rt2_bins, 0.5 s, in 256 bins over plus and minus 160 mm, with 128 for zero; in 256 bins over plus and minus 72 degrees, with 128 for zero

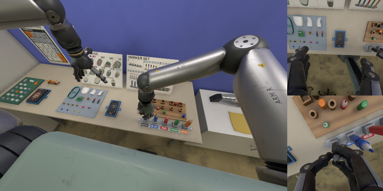R 392 61 122, 0 -1 -100, -30 -95 1, 17, tips 0 -15 144, 23 1 144, 0 20 147, -23 -3 144. L 447 378 329, 0 0 -100, 0 -100 0, 126, tips 0 76 145, 23 -74 147, 0 -74 147, -23 -74 147. Base. Camera 126 18 708, 57 12 -81, 21 -98 0

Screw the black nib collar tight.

0 128 127 127 128 128 27 249 128 128 128 128 128 128 128 128 128 128 128 128 128 128 128 128 128 128 0 128 128 128 128 128 128 128 128 128 128 128 128 128 128 128
